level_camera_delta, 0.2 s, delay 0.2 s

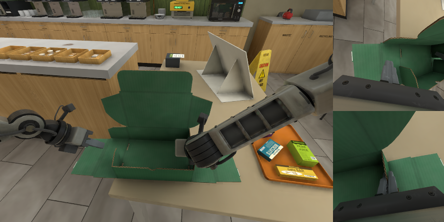R 82 424 307, 2 80 60, 100 0 -3, 2. L -234 412 308, 48 82 31, 86 -39 -32, 0. Base. Head 0 40. Camera 1242, 0 64 77, 100 0 0

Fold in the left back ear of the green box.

R501509502502500499498 L495500581501499479501
